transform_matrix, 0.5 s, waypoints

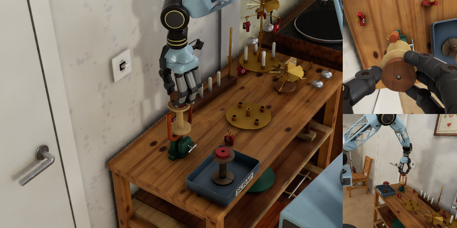R 698 -1 227, 0 0 -100, -99 12 0, 52, tips 0 -40 177, 30 15 180, 0 35 179, -30 20 179. Camera -301 1046 1223, 57 -57 -59, -73 -68 -4
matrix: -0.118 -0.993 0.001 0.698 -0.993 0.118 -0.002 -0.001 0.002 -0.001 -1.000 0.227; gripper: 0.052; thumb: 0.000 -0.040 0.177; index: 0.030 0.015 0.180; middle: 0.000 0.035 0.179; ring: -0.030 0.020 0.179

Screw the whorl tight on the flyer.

matrix: -0.885 -0.465 0.005 0.698 -0.465 0.885 0.002 0.001 -0.005 -0.001 -1.000 0.225; gripper: 0.034; thumb: 0.000 -0.008 0.166; index: 0.030 -0.002 0.172; middle: 0.000 0.020 0.174; ring: -0.030 0.003 0.172
